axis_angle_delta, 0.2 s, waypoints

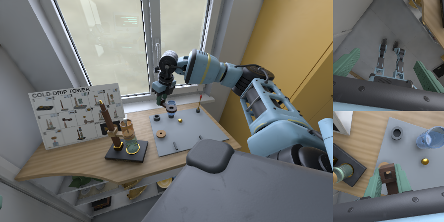R 519 -418 215, 26 -1 -97, -4 -100 0, 26. L 350 105 352, 0 0 -100, 0 -100 0, 110. Base. Head -48 36. Camera 164 -65 517, 54 -60 -59, -74 -67 0

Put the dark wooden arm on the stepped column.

right position: 2.4 9.3 6.3; rotation: 0.00 -0.01 1.00 14.7; gripper: 0.0
left position: 0.0 0.0 0.1; rotation: 0.49 0.25 0.83 0.1
base: 0.0 0.0 0.0
head: 0.2 0.0
